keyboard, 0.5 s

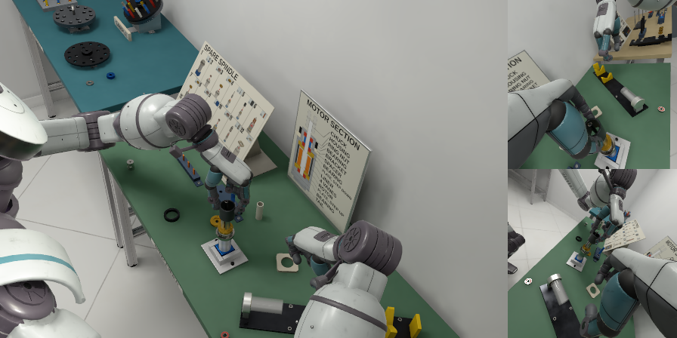R 177 924 612, 0 100 0, -50 -1 87, 27, tips 24 25 133, 25 91 135, 9 54 93. L -2 939 813, -4 98 -18, -98 0 20, 20, tips 22 -29 153, 23 -83 155, 9 -56 79. Base. Camera 1143, 5 70 71, 100 -7 0

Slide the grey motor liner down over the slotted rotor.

L> a2 f7 s2 x15
